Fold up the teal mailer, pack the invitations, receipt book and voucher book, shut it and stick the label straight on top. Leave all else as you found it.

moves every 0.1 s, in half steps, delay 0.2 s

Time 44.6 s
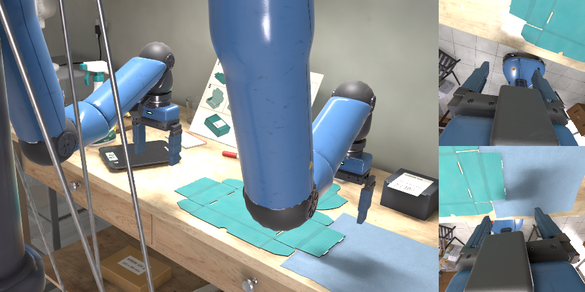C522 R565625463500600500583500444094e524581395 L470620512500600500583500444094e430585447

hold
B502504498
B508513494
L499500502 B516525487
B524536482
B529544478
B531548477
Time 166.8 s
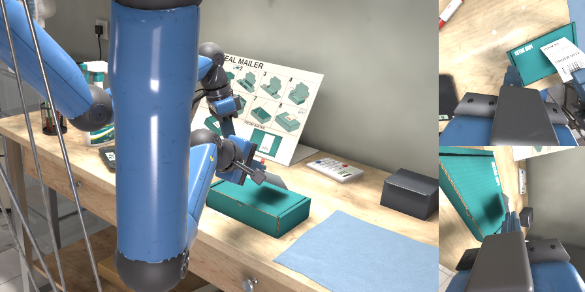C522 R530621505557547567530412536000e482603388 L515621540529596503526495404000e438584489

hold
hold
R503510504 L517506488510526503500
R505520507500502500500 L533514478517554506500
R505522507 L541516475521564508500
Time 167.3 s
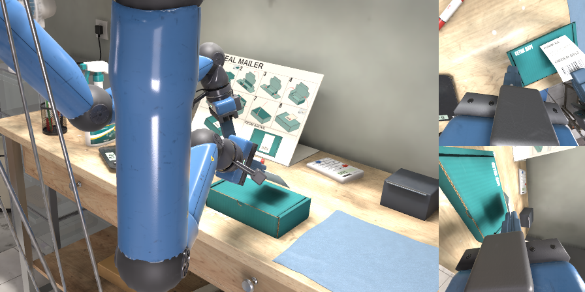C522 R531622506557547567531412536000e482603389 L516622539528596503519498402000e438584489

R503520504 L540514477523562507500
R497522496 L540516477523562507500
R492526489 L538514476522564506500
R488532488 L539512474522564506500
R490536489 L539516474522562506500
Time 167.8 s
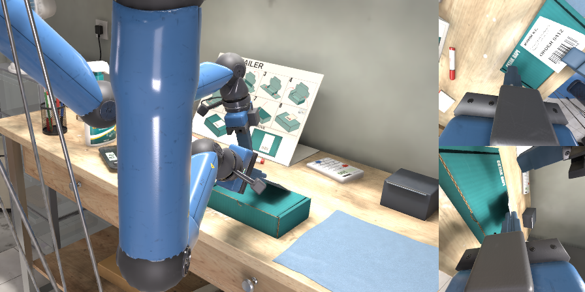C522 R531629506558547567531412535000e482603388 L528626532525597507459517410000e446580486

R492538489 L543518474522562506500
R493536492 L545524471521560508500
R495522496 L551542462517548506500
R499506497 L552556456512532503500
L533548469506518501500
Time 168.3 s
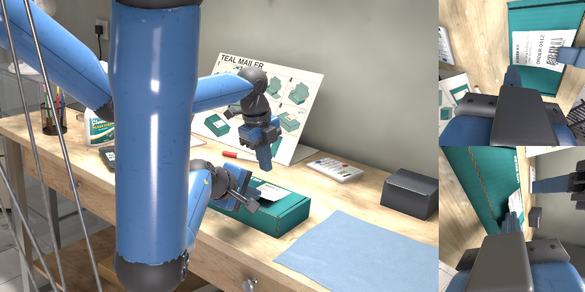C522 R529638504558547567531412535000e482603386 L540634524524596512418527449000e454575483

L511530490
L500516500
hold
hold
R500494500500500500512
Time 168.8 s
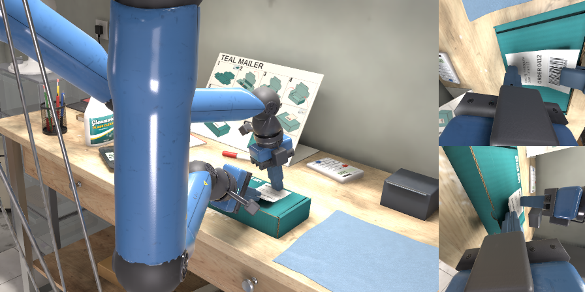C522 R529638504558547567531412535000e482603386 L544641520525596513414528457000e458571482

R498488499
R488482488
R473476469 L500504500
R453464446 L499498502
R451458436500496500540 L495490496
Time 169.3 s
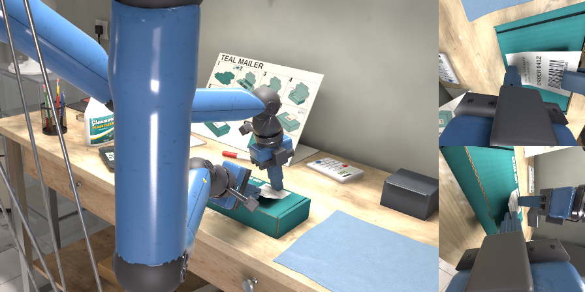C522 R526634501558547567531412535012e482603383 L544640520524596513414527457000e458571481

R480472444500486500540 L485488484
R514488456499476502534 L473494469
R531496459500472500500 L468498465
R529496463501474498500 L478504476
R525496467500478500500 L490510489
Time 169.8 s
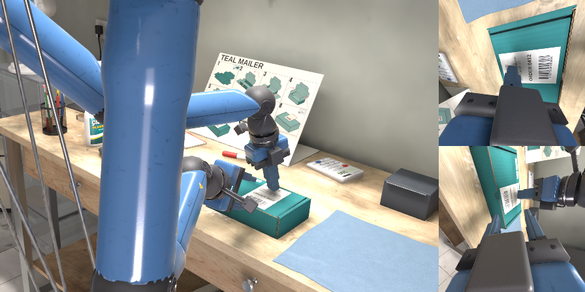C522 R524628487547548574526412540052e476599366 L539639514525596513414528457000e451579477

R524496469500478500500 L497512496
R525498472500478500500 L498512499
R517496479501484498500 L498510499
hold
L498500499
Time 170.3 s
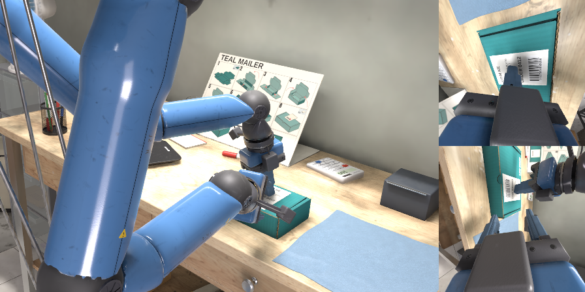C522 R530627478532547582517412544060e462597367 L538641513525596513414528457000e449581476

L497490496
L484486481
L464490459
L463504458
L478518476
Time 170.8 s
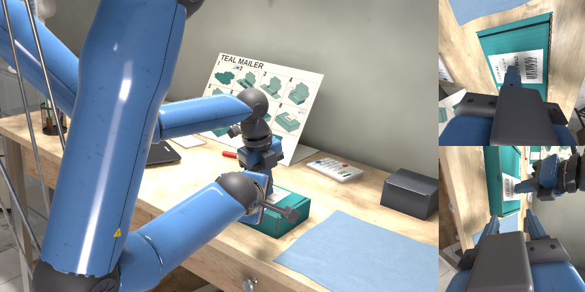C522 R530627479532547582517412544060e462597367 L534639509524596513414528457000e445585473

L494518495
L500510500
L502492501
L502472501500500500540
L482450514500488496540
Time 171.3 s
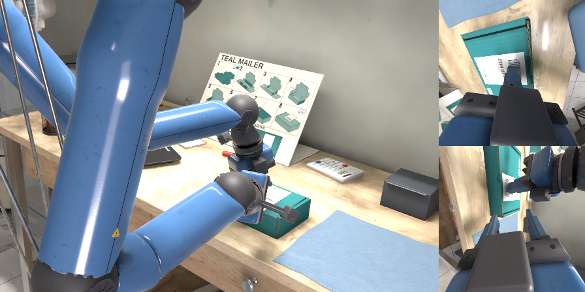C522 R530627478532547582517412544060e462597367 L531641505524596513414527457000e442588471

L446440534498472490540
L424438548499462488540
L420436550501456485540
L426434549501452479540
L431434547504448473540
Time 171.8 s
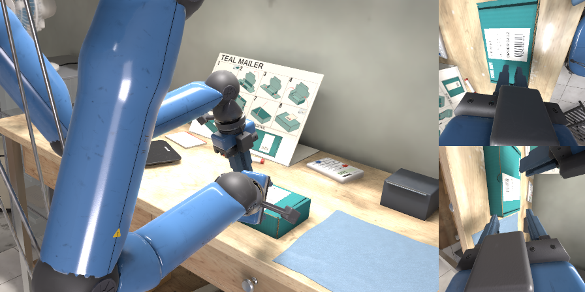C522 R530627478532547582517412544060e462597367 L518625514529594519431535436030e431594471

L450452534506460478540
L478478514504480491535
hold
L502500501
hold
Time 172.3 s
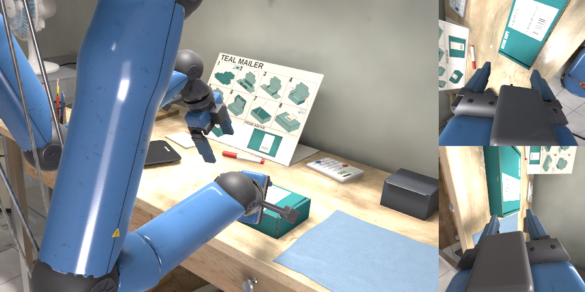C522 R530627478532547582517412544060e462597367 L507615521535588531457545422094e422598469

hold
hold
hold
hold
hold
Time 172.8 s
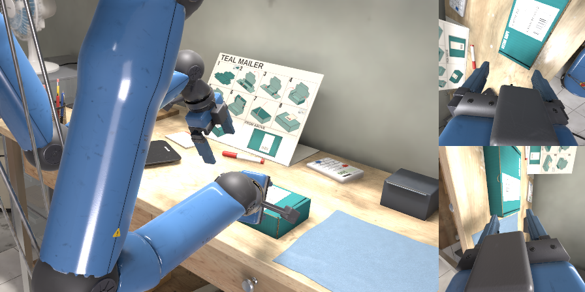C522 R530627478532547582517412544060e462597367 L507615521535588531457545422094e423598469

hold
hold
hold
hold
hold
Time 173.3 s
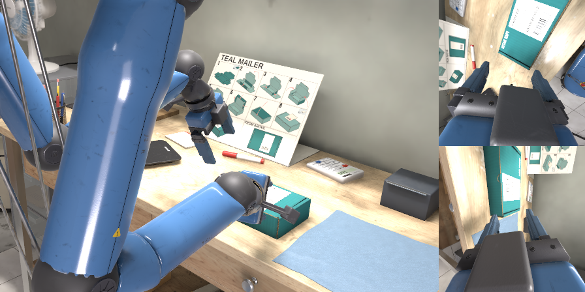C522 R530627478532547582517412544060e462597367 L507615521535588531457545422094e423598469

hold
hold
hold
hold
hold
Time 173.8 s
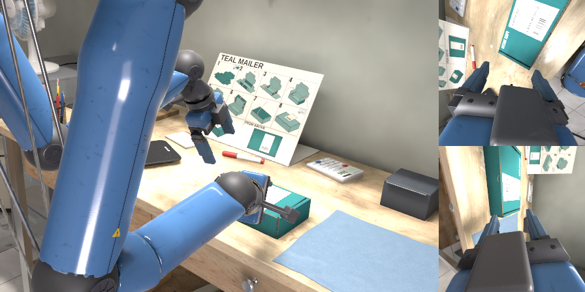C522 R530627478532547582517412544060e462597367 L507615521535588531457545422094e423598469

done
